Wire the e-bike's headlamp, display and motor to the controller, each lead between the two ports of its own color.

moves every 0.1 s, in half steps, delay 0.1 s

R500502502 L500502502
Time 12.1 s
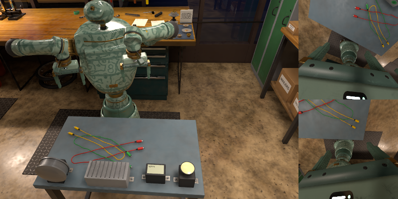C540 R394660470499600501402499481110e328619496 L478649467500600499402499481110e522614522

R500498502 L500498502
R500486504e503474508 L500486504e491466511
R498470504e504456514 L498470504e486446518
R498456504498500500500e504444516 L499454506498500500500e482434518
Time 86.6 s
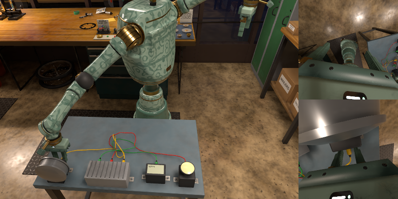C540 R382727405499599487400500508032e409659477 L618616519500600499444499417110e601578589

R498502502
R499488510
R500472520e484498532
R502452536
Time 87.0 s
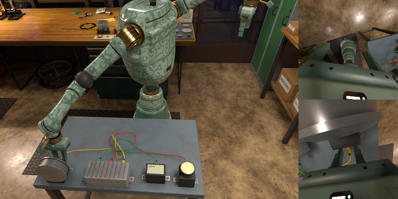C540 R382725406499599487400500508032e408659478 L618616519500600499444499417110e601578589

R504440550500500500540
R503438562500500500540
R504440566502500500540
R504444570502500498540e482492569
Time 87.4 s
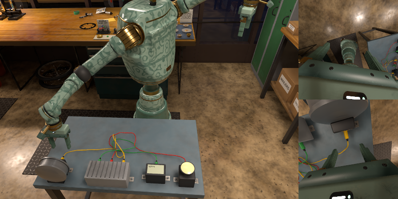C540 R382712417498599486400499509077e403658491 L618616519500600499444499417110e601578589

R506446572502498498533e489498566
R505456564e498506555
R502466552502500500500e499500542
R501484530
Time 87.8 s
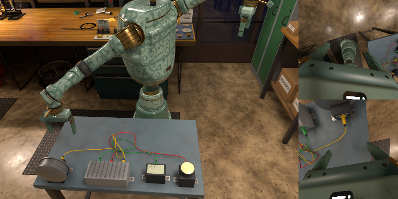C540 R384701430499599487400500508110e401659505 L618616519500600499444499417110e601578589

R501498512
R500504502
hold
hold
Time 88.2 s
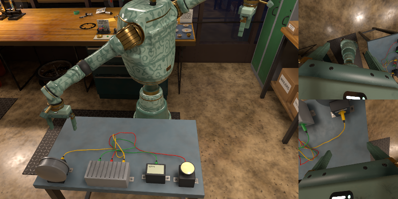C540 R384699433499599487400500508110e402659508 L618616519500600499444499417110e601578589

hold
hold
hold
hold
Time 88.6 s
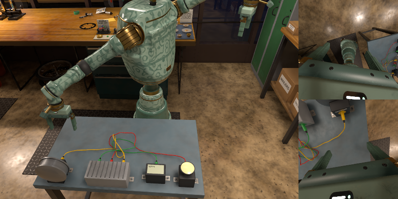C540 R384699433499599488400500508110e401659508 L618616519500600499444499417110e601578589

hold
hold
hold
hold
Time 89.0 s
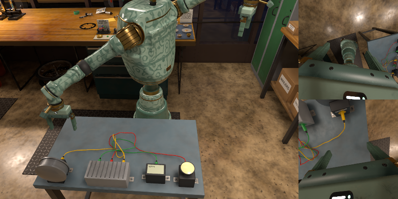C540 R384699433499599488400500508110e401659508 L618616519500600499444499417110e601578589

done
